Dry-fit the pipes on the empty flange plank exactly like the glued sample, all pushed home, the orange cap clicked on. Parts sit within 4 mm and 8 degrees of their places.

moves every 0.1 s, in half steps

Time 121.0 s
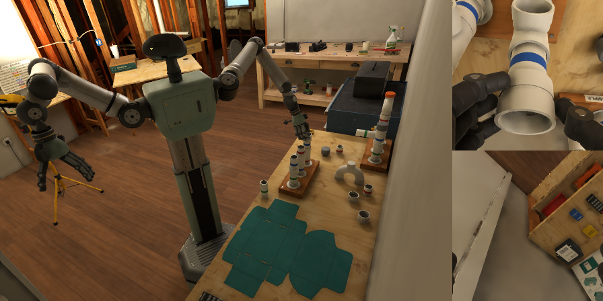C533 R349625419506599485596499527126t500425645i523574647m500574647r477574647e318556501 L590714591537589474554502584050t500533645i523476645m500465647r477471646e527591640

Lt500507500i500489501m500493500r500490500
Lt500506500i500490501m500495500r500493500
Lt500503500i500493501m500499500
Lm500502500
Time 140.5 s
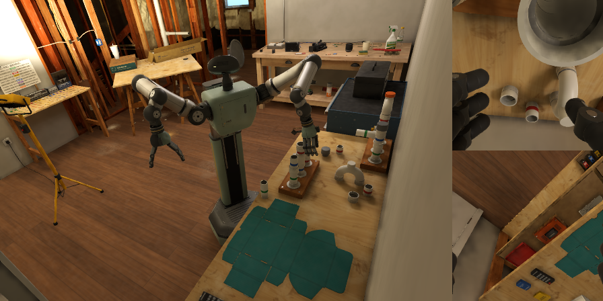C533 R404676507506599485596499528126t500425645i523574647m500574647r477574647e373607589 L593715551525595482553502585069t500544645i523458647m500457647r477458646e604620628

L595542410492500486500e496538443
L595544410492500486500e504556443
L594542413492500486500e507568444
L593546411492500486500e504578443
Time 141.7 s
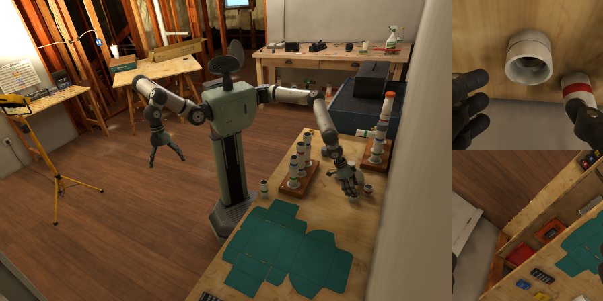C533 R404676507506599485596499528126t500425645i523574647m500574647r477574647e373607590 L633754513543587474552500585069t500544645i523458647m500457647r477458646e602661599

hold
hold
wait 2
L501498504
L502498506
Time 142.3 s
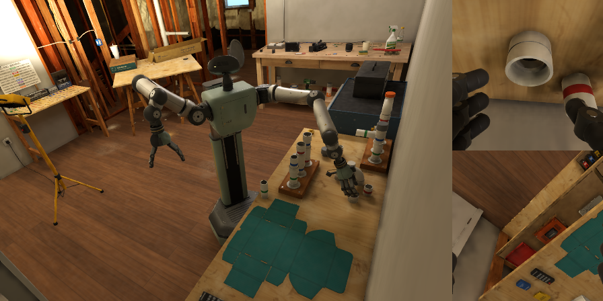C533 R404676507506599485596499528126t500425645i523574647m500574647r477574647e373607590 L633754513542587474552500585069t500544645i523458647m500457647r477458646e602662599

hold
hold
hold
L501514502
L501532502
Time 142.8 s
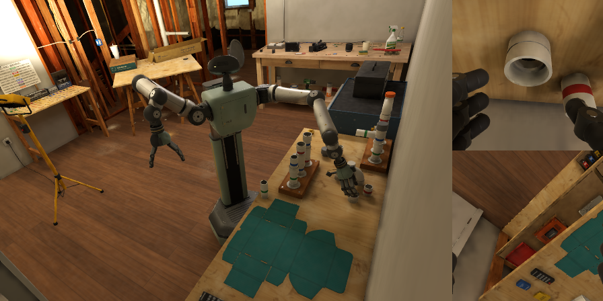C533 R404676507506599485596499528126t500425645i523574647m500574647r477574647e373607590 L633755513542587474552500585069t500544645i523458647m500457647r477458646e602662600

L501546504
L501548502t500498500i500502500m500502500r500502500
L501544502i500501500m500501500
L499534502t500493500i500504500m500504500r500504501
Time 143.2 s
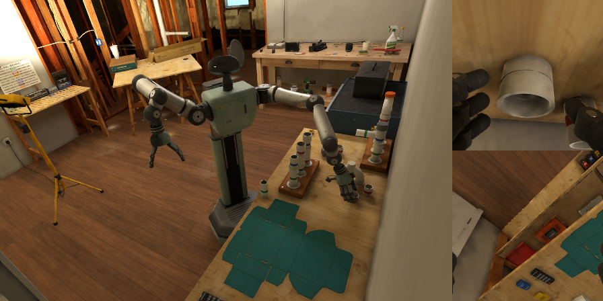C533 R404676507506599485596499528126t500425645i523574647m500574647r477574647e373607590 L634765513542587474552500585068t500543645i523458647m500458647r477459646e601668598

L499518504t500498500i500503500m500502500r500503500
Lt500495500i500506500m500506500r500505500
Lt500493500i500508500m500508500r500508500
Lt500490500i500510500m500511500r500510500
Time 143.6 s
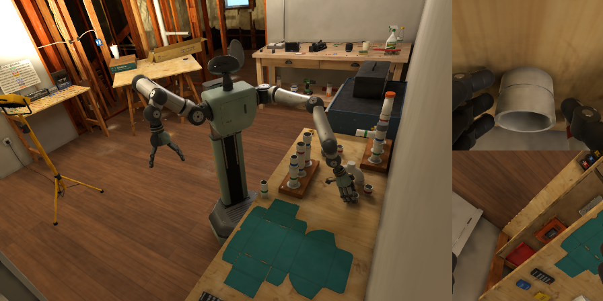C533 R404676507506599485596499528126t500425645i523574647m500574647r477574647e373607590 L633768513543587474552500585061t500540645i523462647m500461647r477462646e601670598

Lt500488500i500511500m500511500r500512500
Lt500488500i500511500m500512500r500511500
Lt500492498i500503499m500504499r500502499
Lt500483494i500504498m500510497r500504498
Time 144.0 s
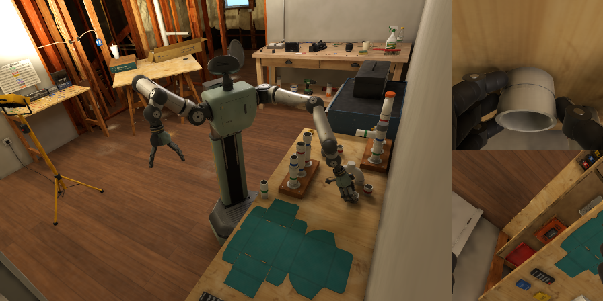C533 R404676507506599485596499528126t500425645i523574647m500574647r477574647e373607590 L633768513543587474552500585047t500532646i523474647m500468648r477474647e601670598

Lt500475491i500507497m500515496r500508497
Lt500477492m500517496
Lt500476492i500512498m500522495r500513497
hold
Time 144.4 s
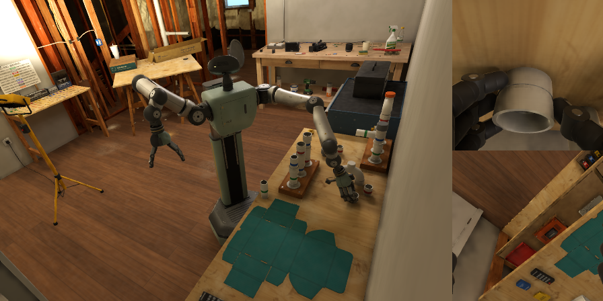C533 R404676507506599485596499528126t500425645i523574647m500574647r477574647e373607590 L633768513542587474552500585045t500529644i523474646m500466647r477473646e601670598

hold
L501474502i500510497
L501446502
L501410502e505444509
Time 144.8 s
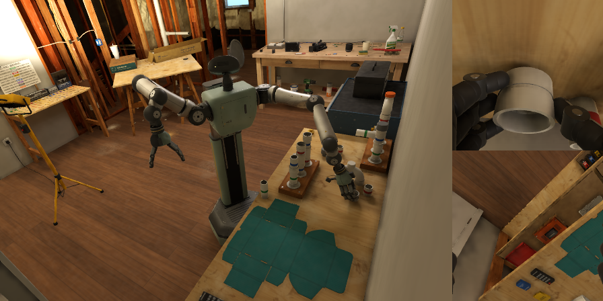C533 R404676507506599485596499528126t500425645i523574647m500574647r477574647e373607590 L633763513543587474552500585045t500529644i523475646m500467647r477474646e602667599

L499386504
L501370504
L499370504
L499368502
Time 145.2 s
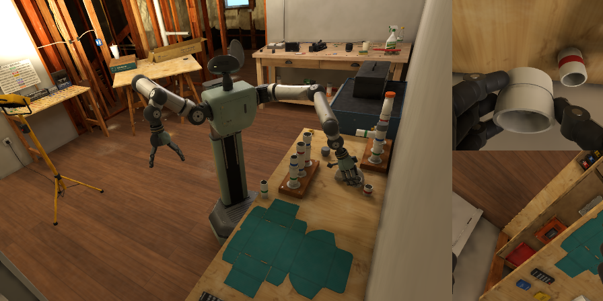C533 R404676507506599485596499528126t500425645i523574647m500574647r477574647e373607590 L633737513543586473553500585045t500529644i523475646m500467647r477474646e604652603

L495368505e486434508
L480374512501500502500e482430511
L458380520
L429408535e486438523
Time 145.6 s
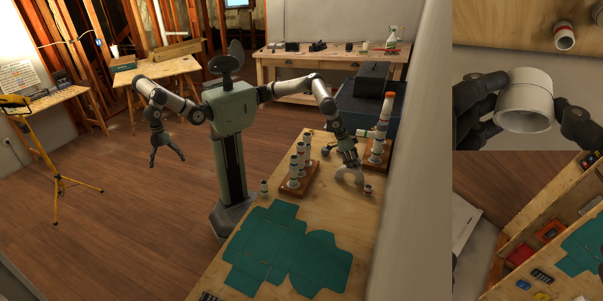C533 R404676507506599485596499528126t500425645i523574647m500574647r477574647e373607590 L629710515542587473553501585045t500529644i523475646m500467647r477474646e601638607

L403438546500500500500e479426527
L388470553501500502500e470424525
L382490554e466434518
L381500555e465448510
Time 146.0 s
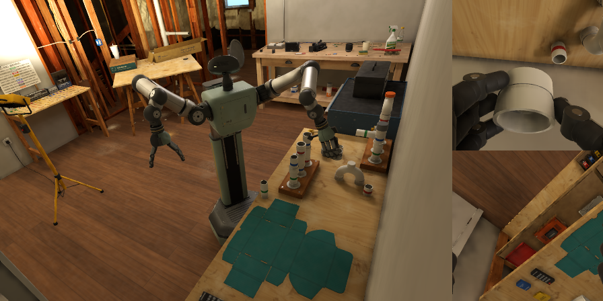C533 R404676507506599485596499528126t500425645i523574647m500574647r477574647e373607590 L606701525541587473553501585045t500529644i523475646m500467647r477474646e596622613

L382502554501500502500e457448504
L381502557e454454501
L381502557e445452497
L384504554501500504500e443460491
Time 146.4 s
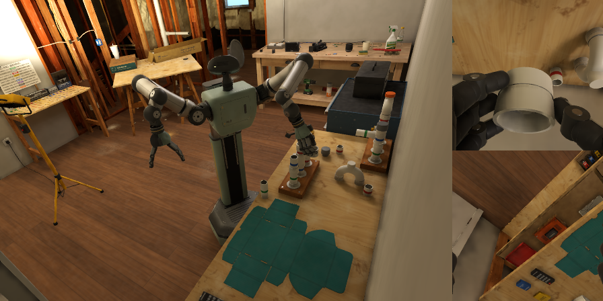C533 R404676507506599485596499528126t500425645i523574647m500574647r477574647e373607590 L580702537541587473553502585045t500529644i523475646m500467647r477474646e586611614

L392510550e449472488
L421520537e456482485
L455524523e463486488
L479516512e477492492
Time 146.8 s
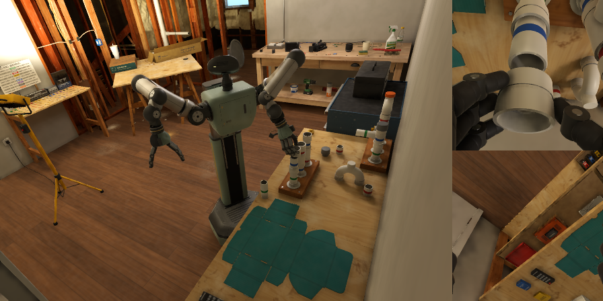C533 R403676507506599485596498528126t500425645i523574647m500574647r477574647e373607589 L562705544540588473553502585045t500529644i523475646m500467647r477474646e576606611

L495504505
hold
hold
hold
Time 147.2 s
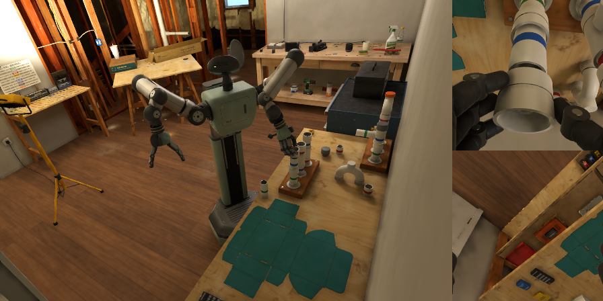C533 R404676507506599485596499528126t500425645i523574647m500574647r477574647e373607590 L561706545540588473553502585045t500529644i523475646m500467647r477474646e575606611

L501504502
L501508502501500502500
L503510503
L503510503501500502500
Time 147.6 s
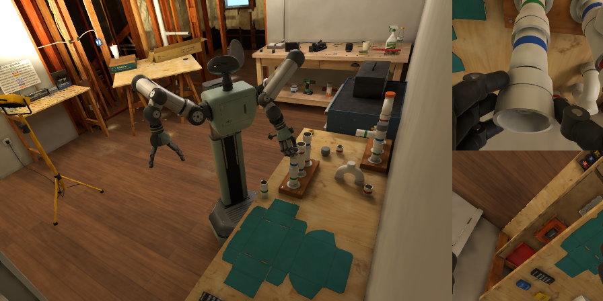C533 R403676507506599485596499528126t500425645i523574647m500574647r477574647e373607590 L561707544539588473553502585045t500529644i523475646m500467647r477474646e576607610

L501510504
L501510504
L501510504
L501510504
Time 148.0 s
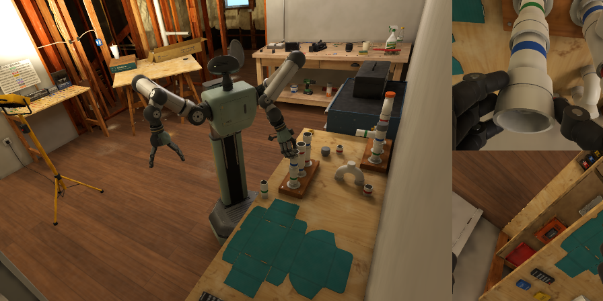C533 R404676507506599485596499528126t500425645i523574647m500574647r477574647e373607590 L561710545538589474553502585045t500529644i523475646m500467647r477474646e576608609

L501510504
L501510504
L501510502
L501510502
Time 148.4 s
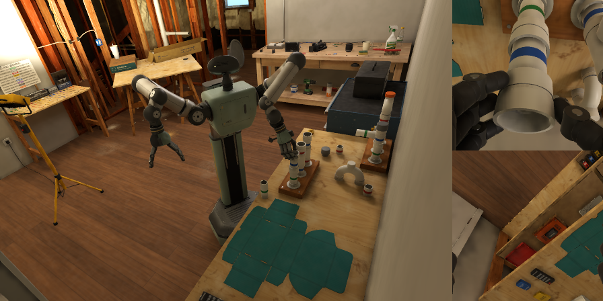C533 R404676507506599485596499528126t500425645i523574647m500574647r477574647e373607590 L561713545538589474553502585045t500529644i523475646m500467647r477474646e577609608

L501508504
L501504504
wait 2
L501498502
hold
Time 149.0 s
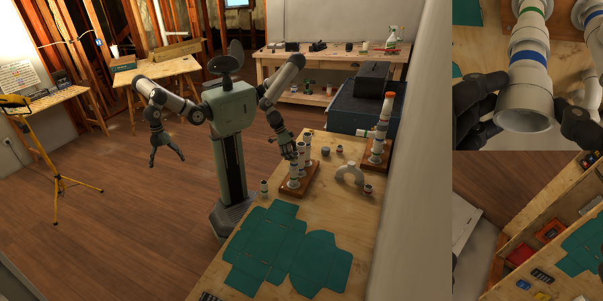C533 R404676507506599485596499528126t500425645i523574647m500574647r477574647e373607589 L561714545538589474553502585045t500529644i523475646m500467647r477474646e577610607

hold
Li500509498m500522494r500511498
L501500504t500480494i500508498m500517496r500509498
Lt500492499i500503500m500507499r500504500
Lt500501500i500499500m500500501r500500499
Lm500499500r500499500
Li500499500m500499500
Lt500500499i500499500r500499500
Lt500502500i500497500m500498500r500497500
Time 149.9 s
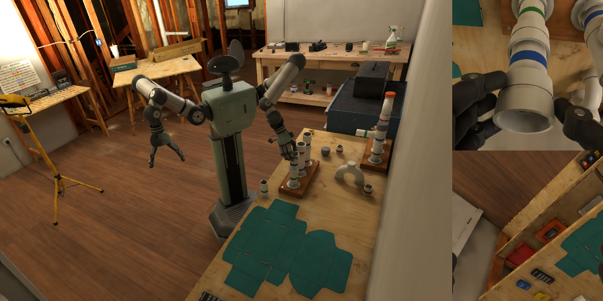C533 R404676507506599485596499528126t500425645i523574647m500574647r477574647e373607589 L561714545538589474553502585049t500532644i523473646m500465647r477472646e577610607

Lt500506500i500490500m500494499r500492500
Lt500508500i500488500r500491500
Lt500506500i500492500m500497499r500494500
Lt500503500i500497500m500501500
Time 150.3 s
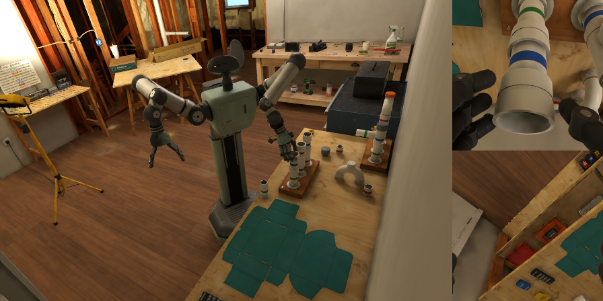C533 R404676507506599485596499528126t500425645i523574647m500574647r477574647e373607590 L561714545538589474553502585060t500538645i523463646m500460646r477464646e577610607

hold
L501494502t500502500i500498500m500501500r500497500
L503474503t500505500i500495500m500496500r500494500
L505448503m500497500
L515416500m500497500
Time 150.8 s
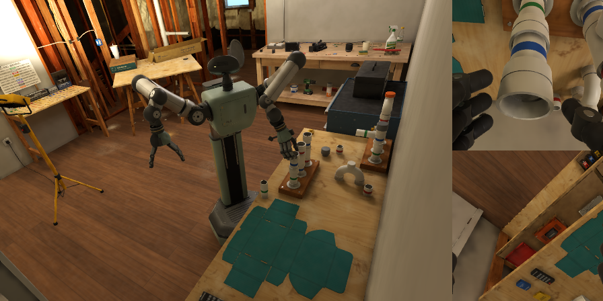C533 R404676507506599485596499528126t500425645i523574647m500574647r477574647e373607590 L562709545538589474553502585065t500541645i523460646m500459647r477460646e577608610

L530394496t500499500i500502500m500502500r500502500e501462554
L569434487t500497500i500502500m500501500r500502500
L605492476499498498500t500492500i500504500m500504500r500504500
L621546472t500498500i500502500m500502500r500502500
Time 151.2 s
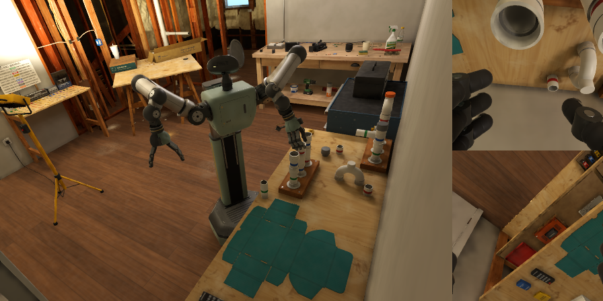C533 R403676508506599485596498528126t500425645i523574647m500574647r477574647e373607589 L575695542539588474553502585062t500540645i523461646m500460647r477461646e582605619

L620568470499500498500t500496500i500503500m500503500r500503500
L615578473499500496500t500502500i500500501m500501500r500500501e562566484
L610576477e564578484
L612578476i500499500e573598487
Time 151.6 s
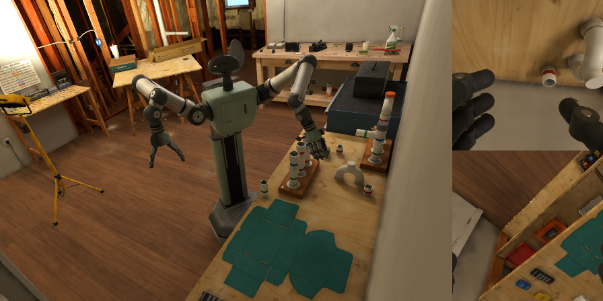C533 R404676507506599485596499528126t500425645i523574647m500574647r477574647e373607590 L600711535540588474552501585059t500538645i523462647m500462647r477462647e596618616

L613578474e568604491
L613580474499500498500e556602492
L611580474e544596494
L609578475497502497500e535596492
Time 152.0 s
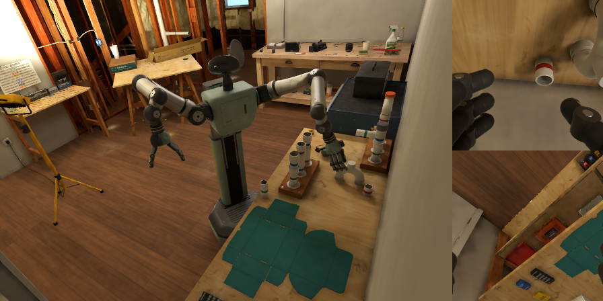C533 R404676507506599485596499528126t500425645i523574647m500574647r477574647e373607590 L624728529541588475552500585060t500539645i523462646m500462647r477461647e608640615

L611578474e524590489
L607574474e510578483
L601570475498500499500
L581558479
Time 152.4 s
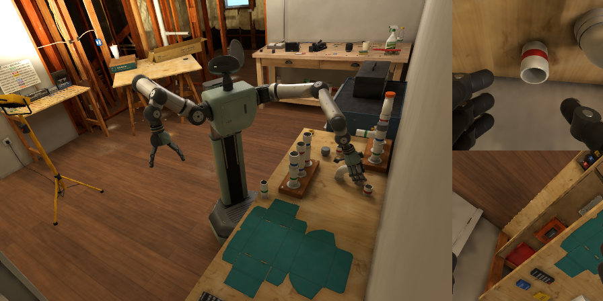C533 R404676507506599485596499528126t500425645i523574647m500574647r477574647e373607590 L648745524542587474552500585060t500539645i523462646m500462647r477461647e611656612

L555540482
L526518490
hold
L499498502499500498500
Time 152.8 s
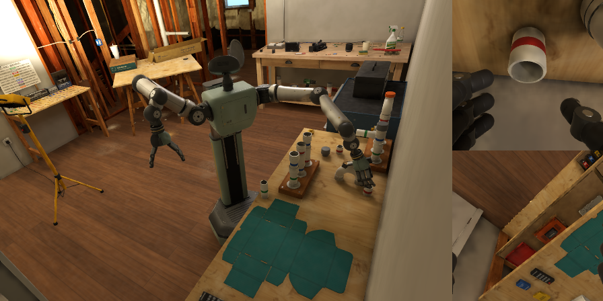C533 R404676507506599485596499528126t500425645i523574647m500574647r477574647e373607590 L656751522542587474553500585060t500539645i523462646m500462647r477461647e609661609

L499498502
L498502501
L498522501
L499548502t500499500i500501500m500501500r500502499
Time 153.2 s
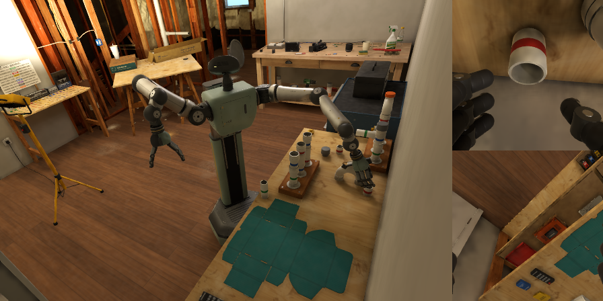C533 R404676507506599485596499528126t500425645i523574647m500574647r477574647e373607590 L656752522543587474553500585060t500539645i523462646m500462647r477461647e609663608

L501560502t500498500r500501499
L501558502t500493500i500504500m500504500r500503500
Re503498495 L499536502t500498500i500503500m500503500e497534497
Lt500495500i500505500m500506500r500506500
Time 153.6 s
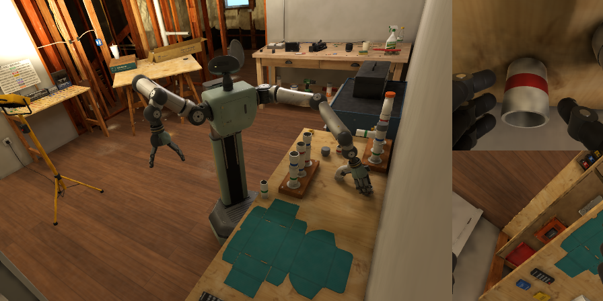C533 R404676507506599485596499528126t500425645i523574647m500574647r477574647e373607590 L656764522543587474553500585054t500536645i523464646m500464647r477464647e608670606

Lt500494500i500507500m500508500r500508500
Lt500490500i500510500m500510500r500511500
Lt500488500i500512500m500511500r500512500
Lt500488500i500512500m500512500r500512500
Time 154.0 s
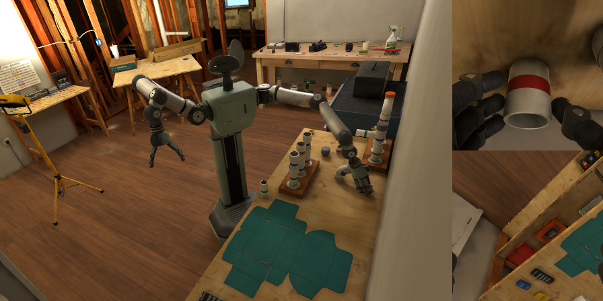C533 R404676507506599485596499528126t500425645i523574647m500574647r477574647e373607590 L656764522543587474553500585039t500529645i523473647m500473647r477474647e609671607

Lt500496499i500501499m500503499r500501499
Lt500487495i500502498m500509497r500503498
Lt500478491i500506497m500514495r500507497
Lt500478491m500516495r500509497
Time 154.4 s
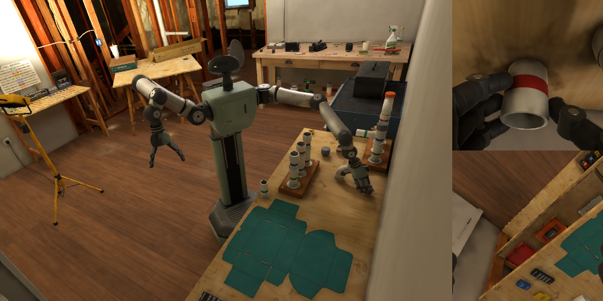C533 R404676507506599485596499528126t500425645i523574647m500574647r477574647e373607590 L656764522543587474553500585036t500525644i523479645m500471647r477478646e609671607

Lt500477491i500509498m500521494r500512497
Lm500522493
hold
hold
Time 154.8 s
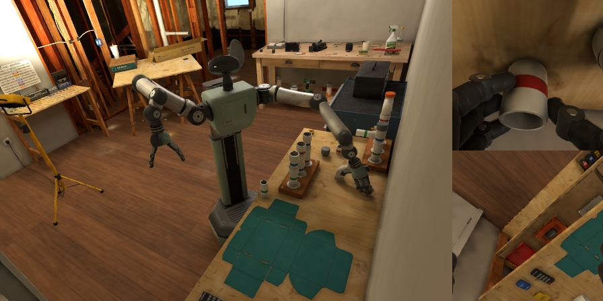C533 R404676507506599485596499528126t500425645i523574647m500574647r477574647e373607590 L656764522543587474553500585035t500524644i523480645m500471647r477479646e609671607

L495474505
L487448512500504500500
L464424527500520500500e538460560
L439414542501540502500
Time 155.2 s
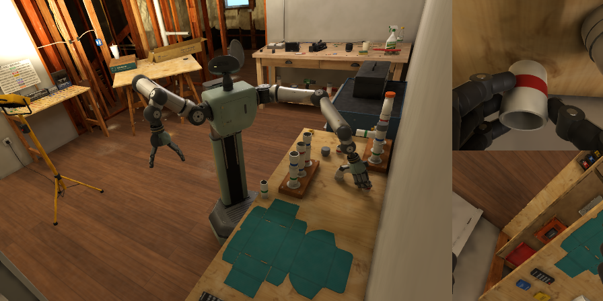C533 R404676507506599485596499528126t500425645i523574647m500574647r477574647e373607590 L652755524541587471558500582035t500524644i523481645m500471647r477480646e613665614

L424406553501550502500
L415410558501552502500
L410414557502554501500
L412416554503554503500
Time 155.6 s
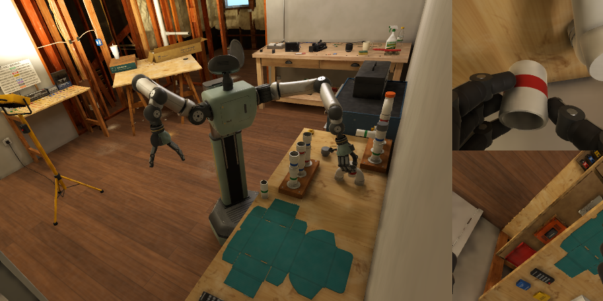C533 R404676507506599485596499528126t500425645i523574647m500574647r477574647e373607590 L634735535527587458584500554035t500524644i523481645m500471647r477480646e622656636

L410414555503554503500
L412414556503552503500
L412414556503554503500e502476560
L412414556501554504500e496468553
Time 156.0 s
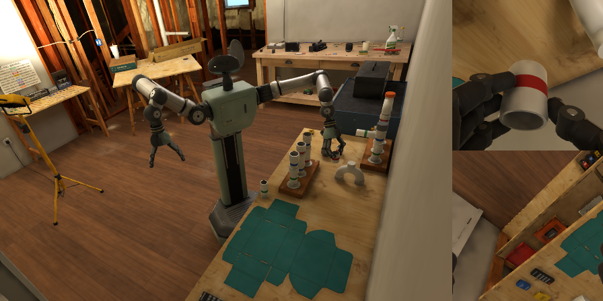C533 R404676507506599485596499528126t500425645i523574647m500574647r477574647e373607589 L614717546508588453598501518035t500524644i523481645m500471647r477480646e623651652

L410414557501554504500e496476545
L410414555503552503500e497480532
L409416553503554503500
L407418554503556503500
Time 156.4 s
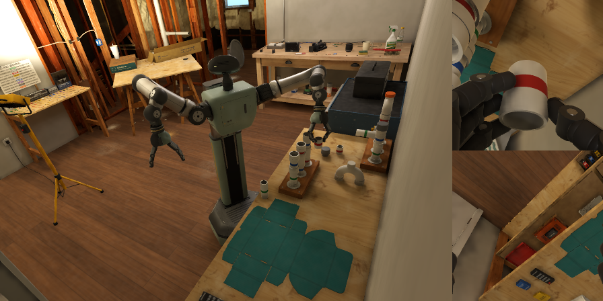C533 R404676507506599485596499528126t500425645i523574647m500574647r477574647e373607589 L595699558488588454598502479035t500524644i523481645m500471647r477480646e622647661

L410444555503556503500
L417476551502552501500
L445512534501534502500
L475538515
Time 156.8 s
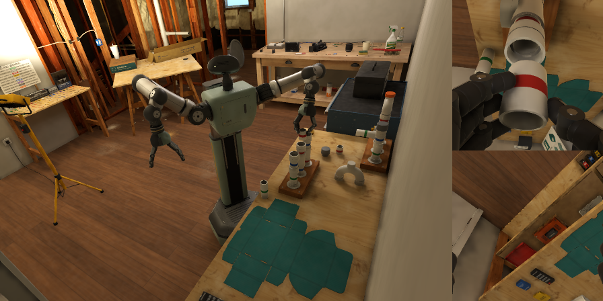C533 R404676507506599485596499528126t500425645i523574647m500574647r477574647e373607589 L578693567474588461585502447035t500524644i523481645m500471647r477480646e622646663

L493532504
hold
hold
Lt500479492i500508497m500522493r500510497
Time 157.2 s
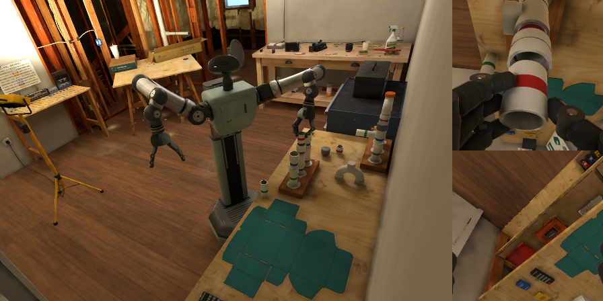C533 R404676507506599485596499528126t500425645i523574647m500574647r477574647e373607589 L577698568473588462584503446035t500524644i523481645m500471647r477480646e623648663

hold
hold
L501502502502500499500
L500506500
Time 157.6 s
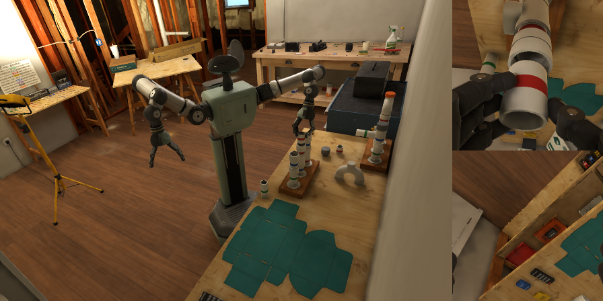C533 R404676507506599485596499528126t500425645i523574647m500574647r477574647e373607589 L577698568473588462584503446035t500524644i523481645m500471647r477480646e622647663

L499508498503500497500
L499510498503500497500e497488488
L500510500
L499508502
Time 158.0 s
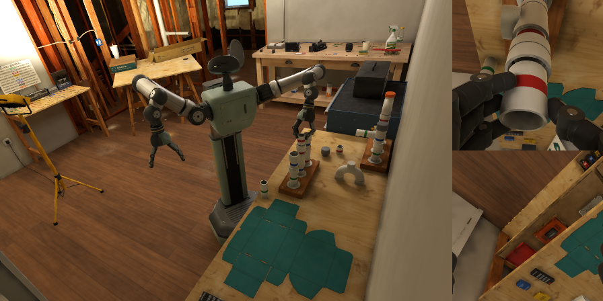C533 R404676507506599485596499528126t500425645i523574647m500574647r477574647e373607589 L577700567474590464584503446035t500524644i523481645m500471647r477480646e622646661

L499510504
L501510502
L501510502
L499510502
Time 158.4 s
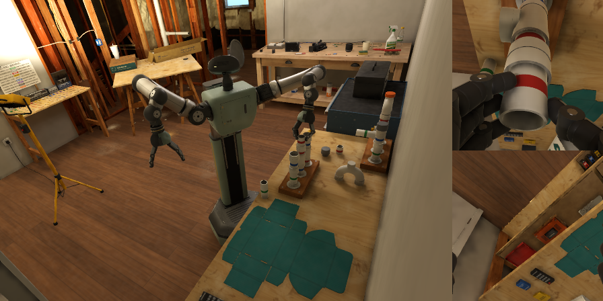C533 R404676507506599485596499528126t500425645i523574647m500574647r477574647e373607589 L577703567474590464584503446035t500524644i523481645m500471647r477480646e622647661

L499510502
L499510502
L501510504
L501506504
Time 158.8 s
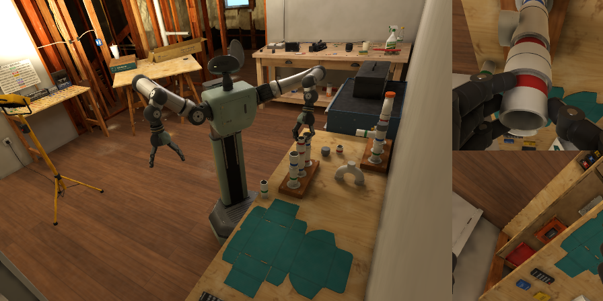C533 R404676507506599485596499528126t500425645i523574647m500574647r477574647e373607589 L577705567474590464584503447035t500524644i523481645m500471647r477480646e623648661

L499502502
hold
hold
Lt500481493i500506498m500519494r500509497
Lt500491498i500503499m500510498r500504499
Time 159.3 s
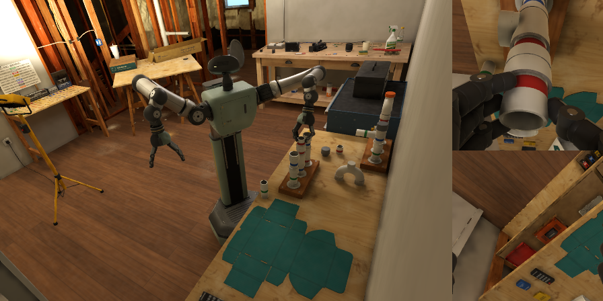C533 R404676507506599485596499528126t500425645i523574647m500574647r477574647e373607589 L577705567474590464584503447035t500524644i523481644m500471647r477480646e623648661

Lt500501500i500500501m500500501r500500501
Li500499500m500499500r500499500
hold
Lt500500499i500498500m500499500r500499500
Lt500501500i500497500m500498500r500498500
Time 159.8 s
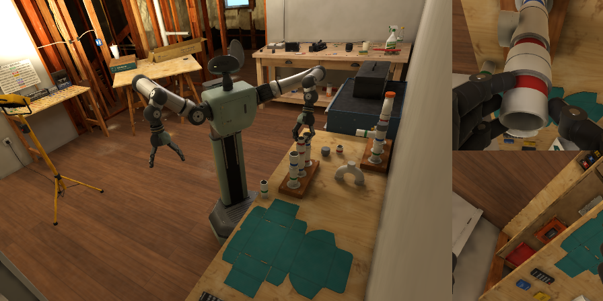C533 R404676507506599485596499528126t500425645i523574647m500574647r477574647e373607589 L577705567474590464584503447039t500526644i523481644m500469647r477478646e623648661

Lt500506500i500491501m500495500r500493500
Lt500508501i500488501m500496499r500490500
Lt500506501i500491502m500498499
Lt500502501i500496501m500502499r500497500
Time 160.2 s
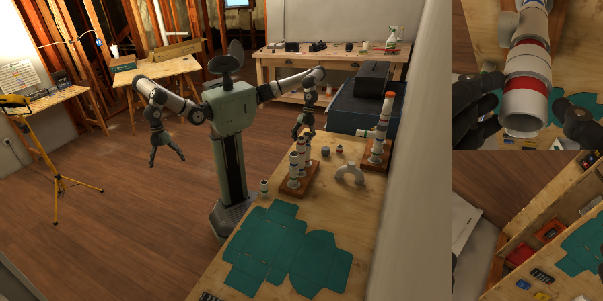C533 R404676507506599485596499528126t500425645i523574647m500574647r477574647e373607589 L577705567474590464584503446049t500532644i523470646m500466647r477470646e623648661

L501480502500496500500t500503500i500496501m500499500r500496500
L501454502502492499500t500506500i500494500m500496500r500494500
L500420500504486501500m500496500
L502394499507480502500t500501500i500499500m500501500r500499500e480436487
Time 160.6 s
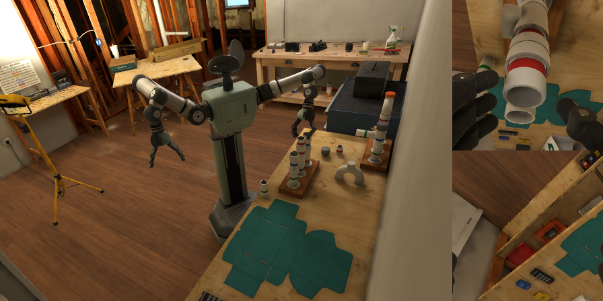C533 R404676507506599485596499528126t500425645i523574647m500574647r477574647e373607589 L578696567476590464588504452055t500536645i523465646m500464647r477465646e622645660

L516402489511464503500t500503500i500498500m500499500r500498500e470416488
L535428476516444504500i500498500m500498500r500498500e463412481
L554480464520428505500i500497500e462424469
L569530457523420506500e472452454
